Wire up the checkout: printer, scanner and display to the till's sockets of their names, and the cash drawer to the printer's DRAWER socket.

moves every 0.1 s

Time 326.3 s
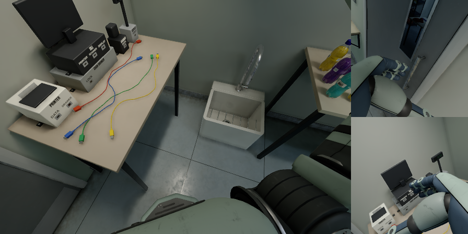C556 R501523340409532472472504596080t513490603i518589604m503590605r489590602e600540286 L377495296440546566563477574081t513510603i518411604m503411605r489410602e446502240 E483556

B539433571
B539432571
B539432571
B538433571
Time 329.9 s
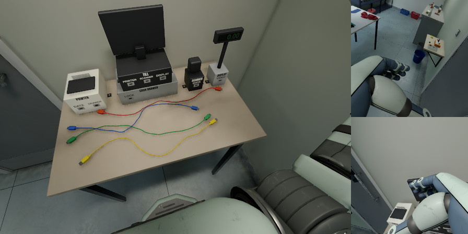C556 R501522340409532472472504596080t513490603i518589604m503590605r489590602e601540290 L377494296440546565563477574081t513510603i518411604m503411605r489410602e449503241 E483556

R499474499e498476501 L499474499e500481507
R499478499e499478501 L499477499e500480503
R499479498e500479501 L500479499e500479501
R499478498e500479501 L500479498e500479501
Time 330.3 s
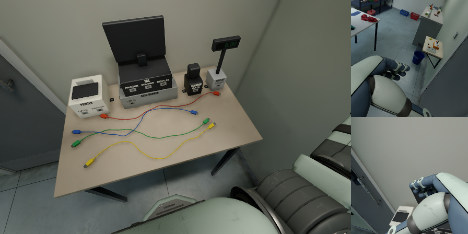C557 R501521340409532472472504596080t513490603i518589604m503590605r489590602e600540290 L377493296440547565563477574081t513510603i518411604m503411605r489410602e449504242 E483556

R500481498e500480501 L499482497e499478497
R499488498e502486501 L499489497e498480493
R499496498 L499496498e498489495
hold
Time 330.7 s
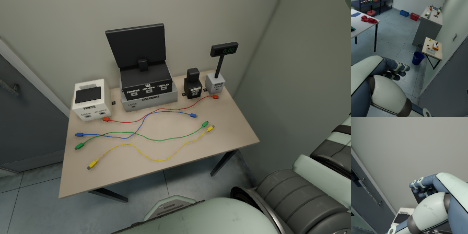C556 R501523340409532472472504596080t513490603i518589604m503590605r489590602e601540291 L377495296440546565563477574081t513510603i518411604m503411605r489410602e449502240 E483556

hold
hold
hold
Lm500501500
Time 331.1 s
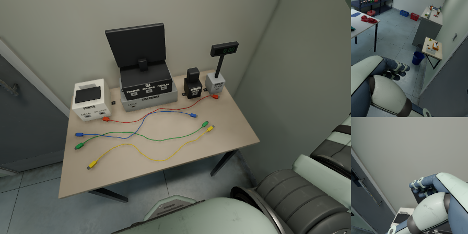C557 R501523340409532472472504596080t513490603i518589604m503590605r489590602e601540290 L377495296440546565563477574081t513510603i518411604m503411605r489410602e449502240 E483556

Li498500500m500513500r500507501
Li497500500m500540488r500532497
Li496500500m501547471r501553476
Li497500500m502537460r502548460
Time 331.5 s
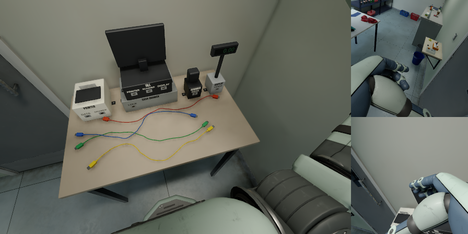C557 R501523340409532472472504596080t513490603i518589604m503590605r489590602e601540290 L377495296440546565563477574065t513510603i514411604m504454587r491453591e449502240 E483556

Li498500500m502517468r502525458
Lr501506474
hold
Lm500500498r500500496
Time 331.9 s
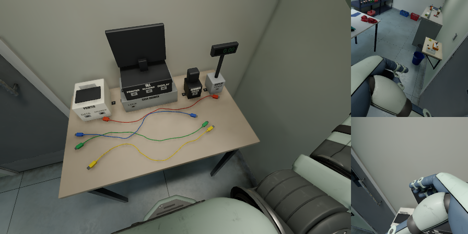C557 R501523340409532472472504596080t513490603i518589604m503590605r489590602e601540290 L377495296440546565563477574060t513510603i513411604m505464563r492467557e449502240 E483556

Rm500499500
Ri498500500m500487500r500493501
Ri497500500m500460488r500468497
Ri496500500m501453471r501447476
Ri497500500m502463460r502454458
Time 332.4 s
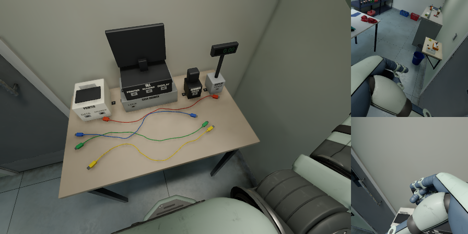C557 R501523340409532472472504596069t513490603i515589604m503553595r490558599e601540290 L377495296440546565563477574061t513511603i513411604m505463562r492467555e449502240 E483556

Ri498500500m502483468r502475461
Rr501494477
hold
Rm500500498r500500495
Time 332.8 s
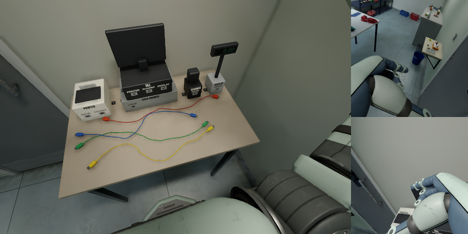C557 R501523340409532472472504596060t513490603i513589604m505536563r492533560e601540290 L377495296440546565563477574061t513511603i513411604m505463562r492467555e449502240 E483556

R500502499t500503501i500497501r500500496 L497503501497501500500t500497501i500503501
R501507500t500506501i500493501 L495508506493504501500t500493501i500507501e501501503
R502514501500500499500t500510501i500490501 L492514511488507502500t500490501i500510501e503501503
R503521502500500498500t500511500i500490500 L491518514484509502500t500489500i500510500e503502504
